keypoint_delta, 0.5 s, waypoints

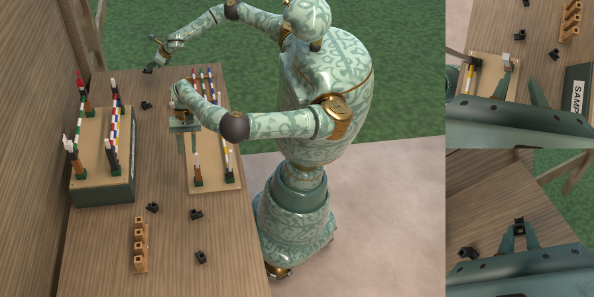R -347 1092 1516, -67 74 10, 15 0 99, 21. L -127 1024 927, 4 88 -47, -100 1 -8, 38. Base. Camera 1188, 0 74 67, 100 0 0

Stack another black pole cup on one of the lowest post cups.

R552460486516500450490500430 L419513435470513549467514513 B500500500
